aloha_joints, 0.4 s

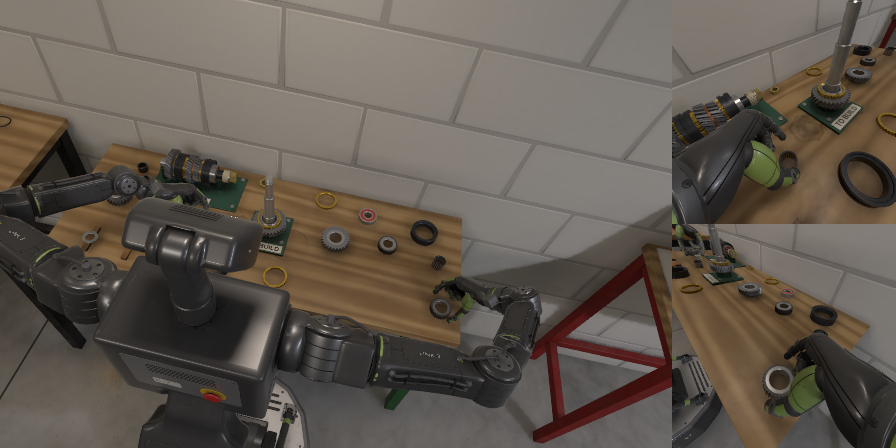R joints 44 85 -66 64 147 -73 -61, 357 -509 810, -24 44 -86, 86 51 2, 48, tips 15 3 125, 15 90 126, 6 44 74, -10 40 66, -21 39 59. L joints 72 74 -89 114 100 -33 16, 425 202 841, -19 -48 -86, -93 37 -1, 31, tips 15 -15 124, 15 -79 126, 6 -44 74, -10 -40 66, -22 -39 60. Torso joints 342. Base. Camera -280 -214 1895, 60 3 -80, 20 -97 12
[1.263, 1.295, -1.557, 1.988, 1.740, -0.572, 0.288, 0.33, 0.015, -0.015, 0.124, 0.015, -0.079, 0.126, 0.006, -0.044, 0.074, -0.010, -0.040, 0.066, -0.022, -0.039, 0.060, 0.772, 1.491, -1.160, 1.124, 2.567, -1.281, -1.068, 0.50, 0.015, 0.003, 0.125, 0.015, 0.090, 0.126, 0.006, 0.044, 0.074, -0.010, 0.040, 0.066, -0.021, 0.039, 0.059, 0.342, 0.000, 0.000, 0.000]

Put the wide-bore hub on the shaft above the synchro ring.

[1.263, 1.295, -1.557, 1.988, 1.740, -0.572, 0.288, 0.32, 0.015, -0.015, 0.124, 0.015, -0.079, 0.125, 0.006, -0.043, 0.075, -0.010, -0.040, 0.066, -0.021, -0.039, 0.060, 0.749, 1.470, -1.168, 1.100, 2.579, -1.268, -1.099, 0.51, 0.015, 0.004, 0.124, 0.015, 0.090, 0.126, 0.006, 0.044, 0.074, -0.010, 0.041, 0.066, -0.021, 0.039, 0.059, 0.342, 0.000, 0.000, 0.000]
